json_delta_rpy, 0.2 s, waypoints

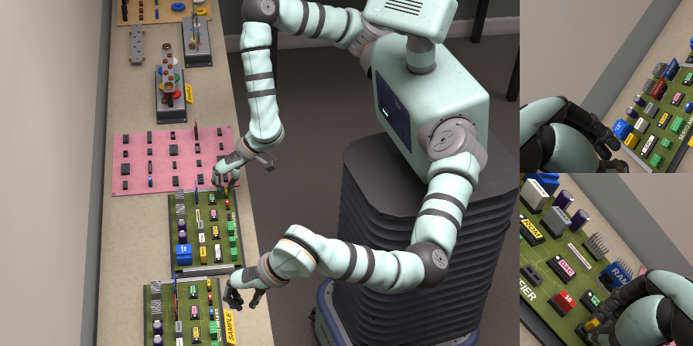R 519 -82 845, 5 -2 -100, 99 -15 5, 0, tips 13 34 105, 20 47 105, 6 46 105. L 618 417 1024, 0 0 -100, -90 44 0, 10, tips 13 -28 105, 18 -51 105, 4 -51 106. Base. Camera 868 1273 2160, -23 -71 -67, -95 31 0

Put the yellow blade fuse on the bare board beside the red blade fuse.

{"right": {"position": {"x": -0.2, "y": 0.3, "z": -3.6}, "rotation": {"roll": 0.0, "pitch": 0.1, "yaw": -0.1}, "thumb": {"thumb_x": 1.4, "thumb_y": 16.1, "thumb_z": -6.1}, "index": {"index_x": -1.2, "index_y": -7.4, "index_z": -2.7}, "middle": {"middle_x": -1.5, "middle_y": -8.5, "middle_z": -4.2}}, "left": {"position": {"x": 0.1, "y": 0.1, "z": -0.2}, "grip": 0.12, "index": {"index_x": 0.0, "index_y": -0.3, "index_z": 0.6}, "middle": {"middle_x": 0.0, "middle_y": -0.1, "middle_z": 0.1}}, "base": {"forward": -0.1, "left": 0.0, "turn_left": 0.0}}
